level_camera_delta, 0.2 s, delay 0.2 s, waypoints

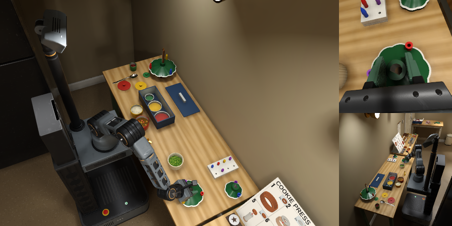R 194 1332 536, 72 60 34, 42 1 -91, 37. Base. Camera 1397, 5 79 61, 100 -6 0

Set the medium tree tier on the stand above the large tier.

R512436589500500500490 B500500500
